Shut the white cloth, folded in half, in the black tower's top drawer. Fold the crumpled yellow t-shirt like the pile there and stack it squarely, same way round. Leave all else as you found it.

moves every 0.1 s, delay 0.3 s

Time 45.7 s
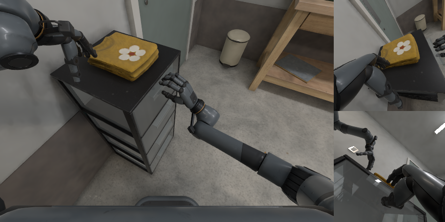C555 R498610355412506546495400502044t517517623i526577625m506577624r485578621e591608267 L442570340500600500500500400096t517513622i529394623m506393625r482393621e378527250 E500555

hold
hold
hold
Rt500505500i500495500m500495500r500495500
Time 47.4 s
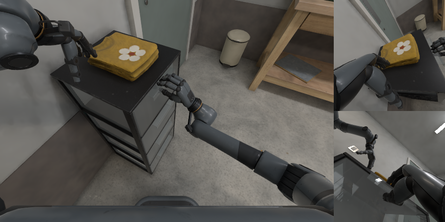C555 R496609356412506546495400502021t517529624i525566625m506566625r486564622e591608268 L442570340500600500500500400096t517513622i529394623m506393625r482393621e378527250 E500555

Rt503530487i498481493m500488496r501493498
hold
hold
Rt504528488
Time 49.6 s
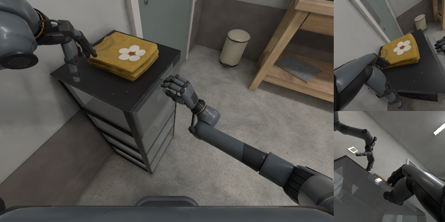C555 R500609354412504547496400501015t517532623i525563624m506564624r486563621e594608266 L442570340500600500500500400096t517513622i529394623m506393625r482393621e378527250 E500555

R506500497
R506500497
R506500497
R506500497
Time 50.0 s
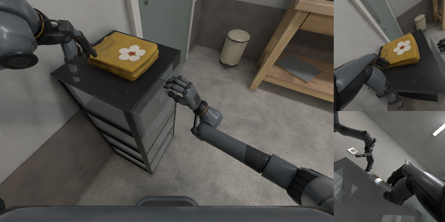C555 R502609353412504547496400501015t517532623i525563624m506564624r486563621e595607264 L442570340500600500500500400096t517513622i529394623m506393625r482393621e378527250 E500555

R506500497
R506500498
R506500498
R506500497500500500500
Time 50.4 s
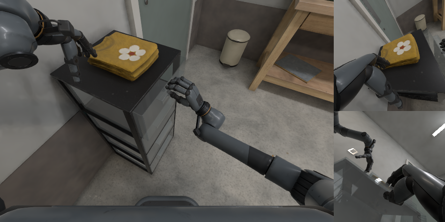C555 R504609352412504547496400501015t517532623i525563624m506564624r486563621e597607263 L442570340500600500500500400096t517513622i529394623m506393625r482393621e378527250 E500555

R506500497
R506500498
R506500497
R506500497
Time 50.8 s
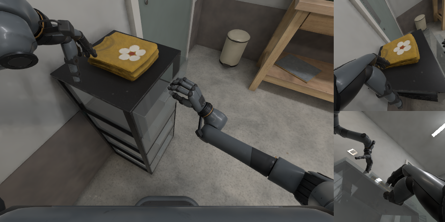C555 R507609350412503547497400500015t517532623i525563624m506563624r486563621e598606262 L442570340500600500500500400096t517513622i529394623m506393625r482393621e378527250 E500555

R507500497
R507500497
R506500498
R506500498
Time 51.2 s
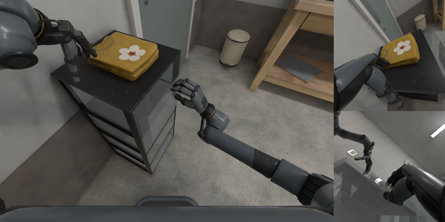C555 R509609349412503547497400500015t517532623i525563624m506563624r486563621e600606260 L442570340500600500500500400096t517513622i529394623m506393625r482393621e378527250 E500555

R506500498
R506500498
R506500498
R507500497
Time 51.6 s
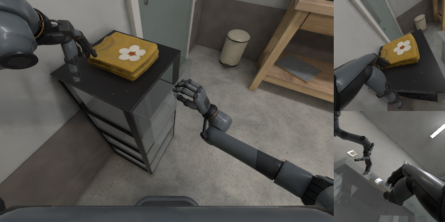C555 R511609348412503547497400500015t517532623i525563624m506563624r486563621e601605259 L442570340500600500500500400096t517513622i529394623m506393625r482393621e378527250 E500555

R507500497
R506500498
R506500498
R506500498
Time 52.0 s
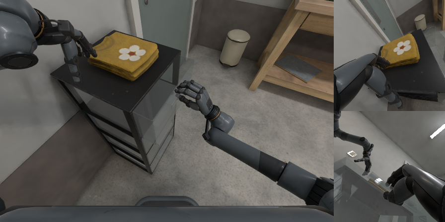C555 R513609347412503547497400500015t517532623i525563624m506563624r486563621e603604258 L442570340500600500500500400096t517513622i529394623m506393625r482393621e378527250 E500555

R506500498
R507500498
R507500497
R507500498
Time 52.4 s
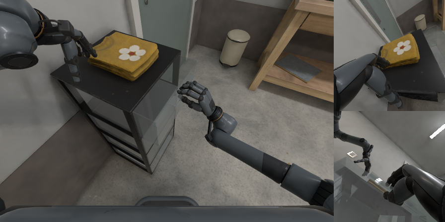C555 R515609346412503547497400500015t517532623i525563624m506563624r486563621e604604256 L442570340500600500500500400096t517513622i529394623m506393625r482393621e378527250 E500555

R506500498500500500500
R506500498
R506500498
R507500498
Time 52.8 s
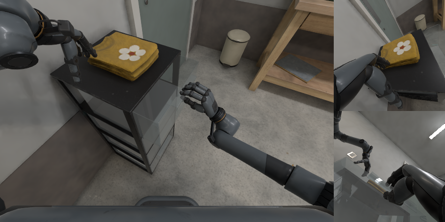C555 R518609345412503547497400500015t517532623i525563624m506563624r486563621e605603255 L442570340500600500500500400096t517513622i529394623m506393625r482393621e378527250 E500555

R507500498
R507500498
R506500498
R506500498
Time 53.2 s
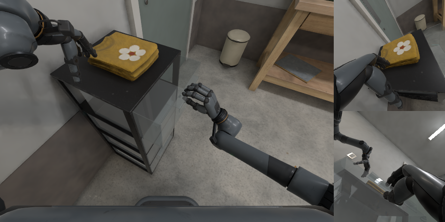C555 R520609344412502547497400500015t517532623i525563624m506563624r486563621e606602254 L442570340500600500500500400096t517513622i529394623m506393625r482393621e378527250 E500555

R507499498
R507499498
R506500498
R506500498
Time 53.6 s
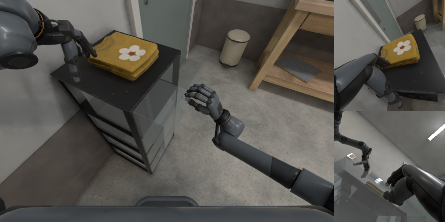C555 R522609342412502547497400500015t517532623i525563624m506563624r486563621e608601253 L442570340500600500500500400096t517513622i529394623m506393625r482393621e378527250 E500555

R507500498
R507500498
R507499498
R507499498
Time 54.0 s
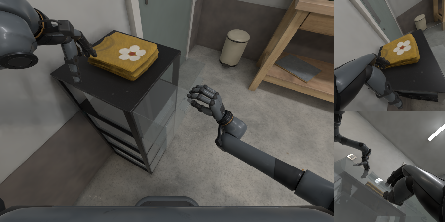C555 R524609341412502547497400500015t517532623i525563624m506563624r486563621e609601251 L442570340500600500500500400096t517513622i529394623m506393625r482393621e378527250 E500555

R506500498
R506500498
R506499498
R507499498
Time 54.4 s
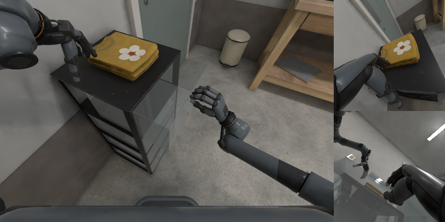C555 R527609340412502547497400500015t517532623i525563624m506563624r486563621e610600250 L442570340500600500500500400096t517513622i529394623m506393625r482393621e378527250 E500555

R507499498
R507499498
R506499498
R506499499
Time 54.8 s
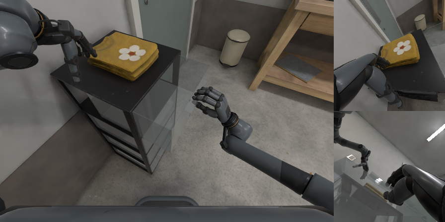C555 R529609339412502547497400500015t517532623i525563624m506563624r486563621e611599249 L442570340500600500500500400096t517513622i529394623m506393625r482393621e378527250 E500555

R506499499500500500500
R507499498
R507499498
R507499498
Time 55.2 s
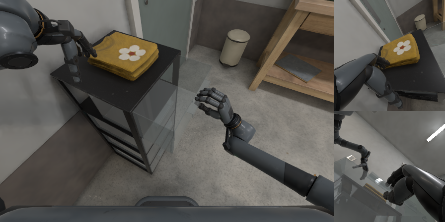C555 R531609338412502547497400500015t517532623i525563624m506563624r486563621e612598248 L442570340500600500500500400096t517513622i529394623m506393625r482393621e378527250 E500555

R507499498
R506499499
R506499499
R507499498
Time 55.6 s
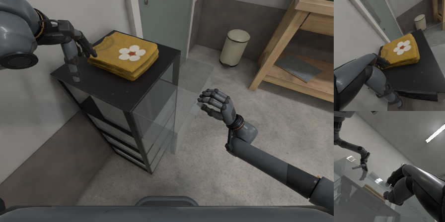C555 R533609337412502547498400499015t517532623i525563624m506563624r486562621e613597246 L442570340500600500500500400096t517513622i529394623m506393625r482393621e378527250 E500555

R507499498
R507499498
R507499499
R506499499
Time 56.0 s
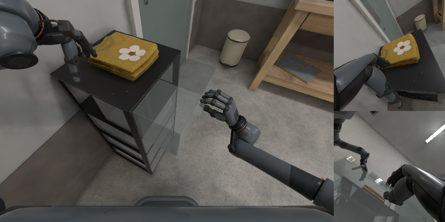C555 R535609335412502547498400499015t517532623i525563624m506563624r486562621e614596245 L442570340500600500500500400096t517513622i529394623m506393625r482393621e378527250 E500555

R506499499
R507499498
R507499498
R507499499
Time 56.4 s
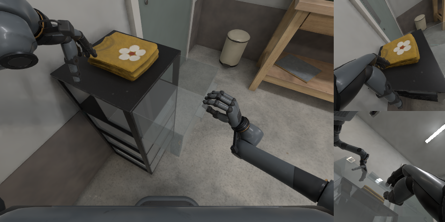C555 R538609334412502547498400499015t517532623i525563624m506563624r486562621e615595244 L442570340500600500500500400096t517513622i529394623m506393625r482393621e378527250 E500555

R507499499500500500500
R507499499
R507499499
R507499499
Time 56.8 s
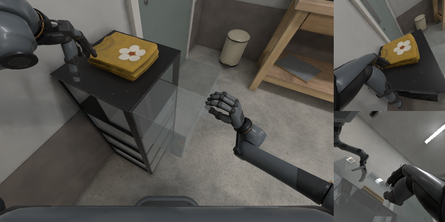C555 R540609333412501547498400499015t517532623i525563624m506563624r486562621e616594243 L442570340500600500500500400096t517513622i529394623m506393625r482393621e378527250 E500555

R507499499
R507499499
R507499499
R507499499
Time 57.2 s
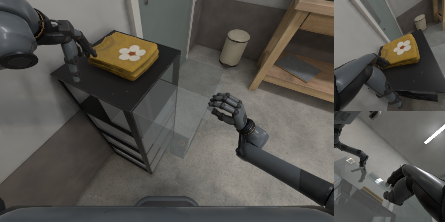C555 R542609332412501547498400499014t517532623i525563624m506563624r486562621e617593242 L442570340500600500500500400096t517513622i529394623m506393625r482393621e378527250 E500555

R507499499
R507499499
R507499499
R507499499
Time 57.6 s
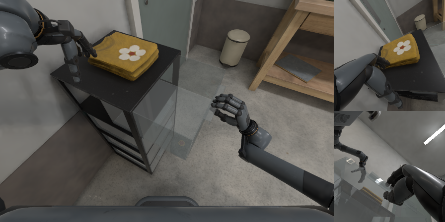C555 R544609331412501547498400499014t517532623i525563624m506563624r486562621e617592241 L442570340500600500500500400096t517513622i529394623m506393625r482393621e378527250 E500555

R507499499
R507499499
R507499499
R507499499
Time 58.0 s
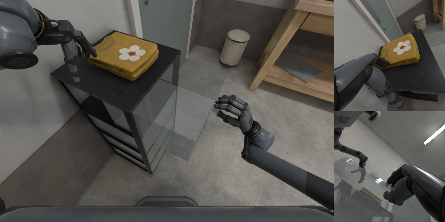C555 R547609330412501547498400499014t517532623i525563624m506563624r486562621e618591240 L442570340500600500500500400096t517513622i529394623m506393625r482393621e378527250 E500555

R507499499
R507499499
R507499499
R507499499
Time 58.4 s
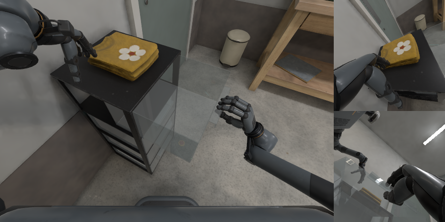C555 R549609329412501547498400499014t517532623i525563624m506563624r486562621e619590239 L442570340500600500500500400096t517513622i529394623m506393625r482393621e378527250 E500555

R507499499
R507499499
R507499499
R507499499500500500500
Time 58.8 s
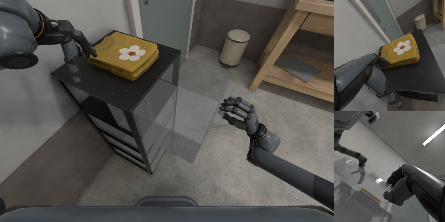C555 R551609327412501547498400499014t517532623i525563624m506563624r486562621e620589238 L442570340500600500500500400096t517513622i529394623m506393625r482393621e378527250 E500555

R507499499
R507499499
R507499499
R507499499
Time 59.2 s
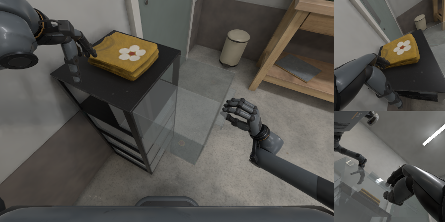C555 R553609326412500547499400498014t517532623i525563624m506563624r486562621e620588237 L442570340500600500500500400096t517513622i529394623m506393625r482393621e378527250 E500555

R507499499
R507499499
R507499499
R507499499
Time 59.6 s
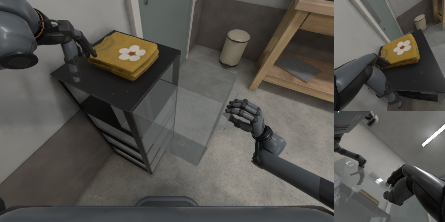C555 R555609325412500547499400498014t517532623i525563624m506563624r486562621e621587236 L442570340500600500500500400096t517513622i529394623m506393625r482393621e378527250 E500555

R506499500
hold
hold
hold
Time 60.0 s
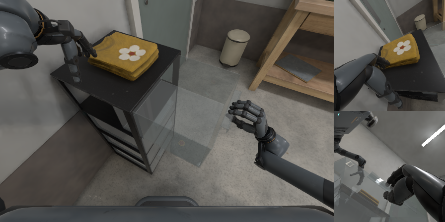C555 R558609324412500547499400498014t517532623i525563624m506563624r486562621e621586236 L442570340500600500500500400096t517513622i529394623m506393625r482393621e378527250 E500555

R500500500500500500500
hold
hold
hold
R500500500500500500500
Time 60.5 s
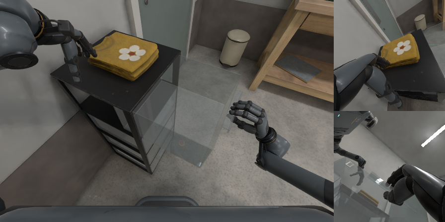C555 R558609324412499547500400498014t517532623i525563624m506563624r486562621e621586235 L442570340500600500500500400096t517513622i529394623m506393625r482393621e378527250 E500555

hold
hold
hold
Rt502521492i499487496m500493498r500496499
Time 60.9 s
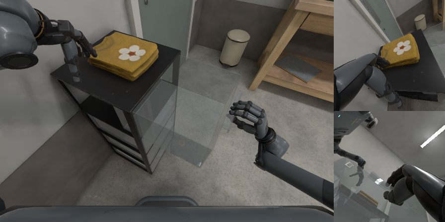C555 R558609324412498547501400497014t517533622i525563624m506563624r486562621e621587236 L442570340500600500500500400096t517513622i529394623m506393625r482393621e378527250 E500555

Rt501507498i500496499m500498499r500499500
Rt500499500i500501500m500501500r500501500
Rt500499500i500501500
Rt500499500i500502500m500502500r500502500
Rt500499500i500502500m500502500r500503500
Rt500494500i501506500m500506500r499507500
Rt500486500i501512500m500511500r499511500
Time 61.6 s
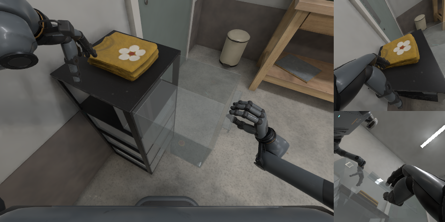C555 R558609324412499547500400497019t517530623i525565624m506565624r486564621e621586236 L442570340500600500500500400096t517513622i529394623m506393625r482393621e378527250 E500555

Ri501510500m500510500r499511500
Rt500492501
hold
Rm500501501
hold
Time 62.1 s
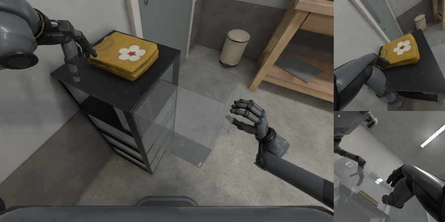C555 R558609324412499547500400498041t517518623i526576624m506575624r485575621e621586235 L442570340500600500500500400096t517513622i529394623m506393625r482393621e378527250 E500555

hold
R504498499499501498500
R509496498497503496500
R513495494495504495500
R515494491495504494500
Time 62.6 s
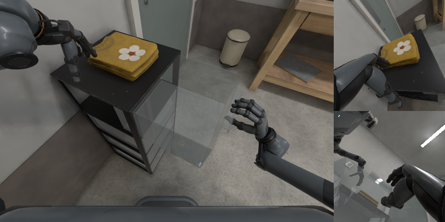C555 R558609323412500548499400498044t517516624i526576624m506577625r485577621e622585235 L442570340500600500500500400096t517513622i529394623m506393625r482393621e378527250 E500555

R516494490495504493500
R516494490495505494500
R513495492496504496500
R508497495498502497500
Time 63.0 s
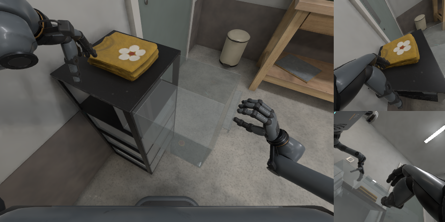C555 R565607320416512553489401506044t517516624i526576624m506577625r485577621e626574229 L442570340500600500500500400096t517513622i529394623m506393625r482393621e378527250 E500555

hold
R501500500
R500500500500500500500
hold
